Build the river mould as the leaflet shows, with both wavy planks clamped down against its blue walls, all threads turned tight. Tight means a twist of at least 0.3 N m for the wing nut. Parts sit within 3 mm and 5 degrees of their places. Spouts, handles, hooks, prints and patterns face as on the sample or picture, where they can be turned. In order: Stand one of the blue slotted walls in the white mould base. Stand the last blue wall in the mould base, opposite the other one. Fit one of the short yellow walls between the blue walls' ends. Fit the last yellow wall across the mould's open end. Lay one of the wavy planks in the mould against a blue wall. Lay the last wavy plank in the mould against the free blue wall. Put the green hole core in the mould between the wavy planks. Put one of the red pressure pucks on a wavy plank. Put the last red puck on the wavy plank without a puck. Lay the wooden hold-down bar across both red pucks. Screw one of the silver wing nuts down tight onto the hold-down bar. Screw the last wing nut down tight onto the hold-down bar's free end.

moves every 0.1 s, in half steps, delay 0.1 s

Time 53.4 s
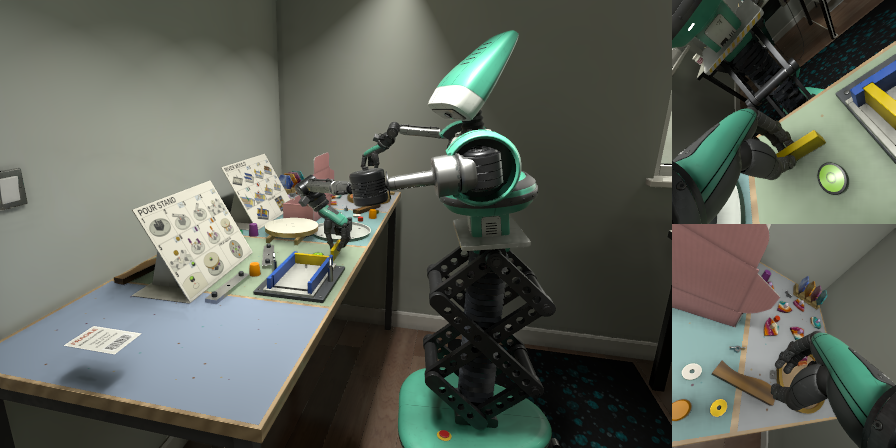C517 R536595755501600500423501563022t515528624i524565626m506566626r490540566l479539560e639551714 L498630610499600500403499523007t515465625i524442626m507443626r490460565l479461559e521567550

L503480497m499510496r500500497l501499497
L503454495
L501422488500496500500r500500497l500500498e493462494
L496400474500490500500t501483494r500500497l500500498e490452481
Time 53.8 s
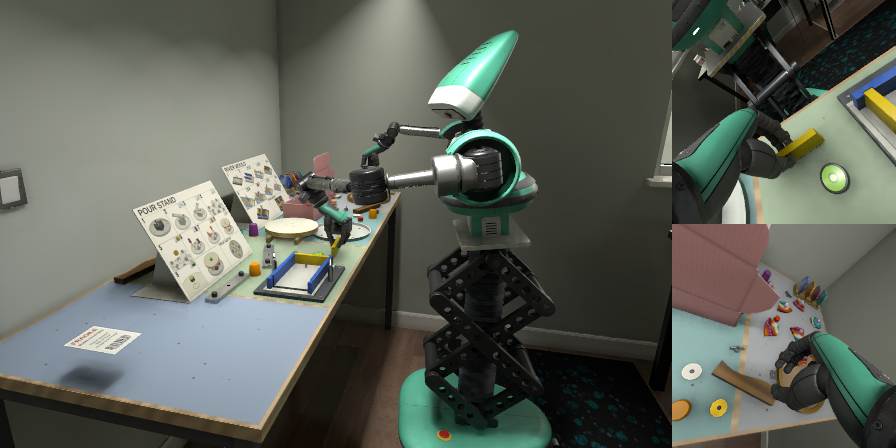C517 R536595755501600499422501563022t515528624i524565626m506566626r490540566l479539560e639551714 L498626610499600500403499523007t516464625i523442625m506443626r491460561l479460555e521565549

L481404442500468500500e491460444
L468424412502444500500r499499498l500499498e496474408
L460456387502430499500e504488390
L454480377502428499500e515498390
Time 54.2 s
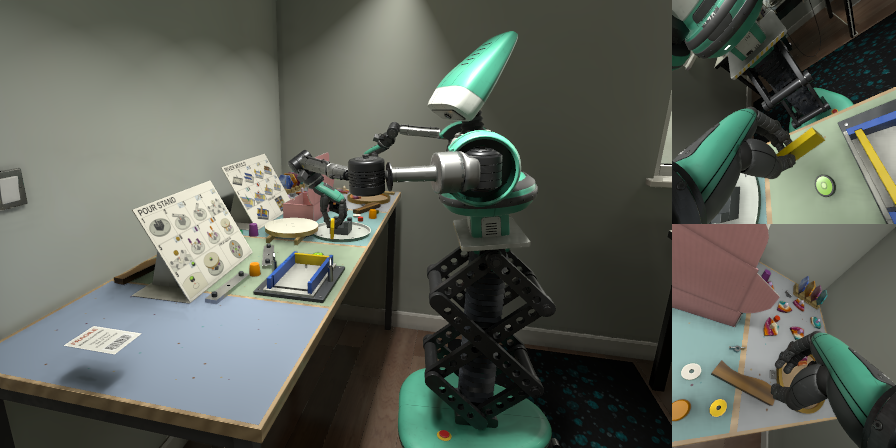C517 R536595756500600499422501563022t515528624i524565626m506566626r490540566l479539560e639551714 L494607600498600500400498501007t516464625i523442625m507443626r490460558l479460553e519557535

L452496375500428498500r500499499l500499499e525504397
L454502376500428498500e531506407
L454500376500428500500e536502414
L454502376500430500500m499510495r500499499l500499499e537502427
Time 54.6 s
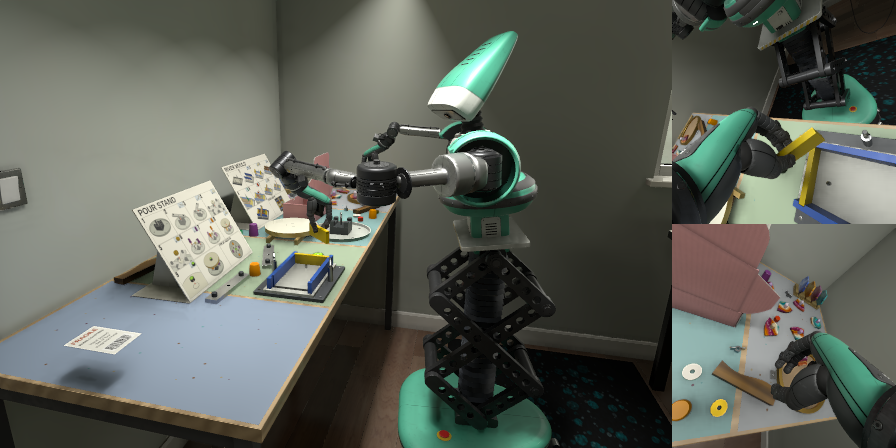C517 R536595755500600499423501563022t515528624i524565626m506566626r490540566l479539560e639551714 L484605575499600500413500451007t516464625i523442625m507443626r490459557l478459552e524557510

L454504376502430500500e539502433
L454508377502430500500e539502444
L457522382500432500500e536508455
L463536398500442500500e528512470
